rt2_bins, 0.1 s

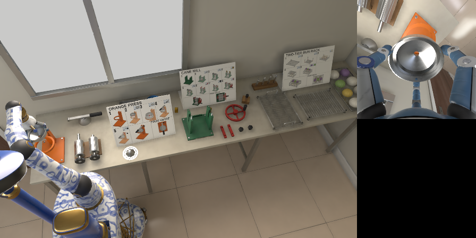R 472 248 271, 1 -1 -100, -8 100 -1, 108, tips 0 -63 147, 54 31 146, -53 30 146. Base. Camera -541 -364 1621, 55 -14 -83, -25 -97 0

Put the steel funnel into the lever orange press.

0 126 129 113 128 128 128 88 128 128 128 128 128 128 128 128 128 128 128 128
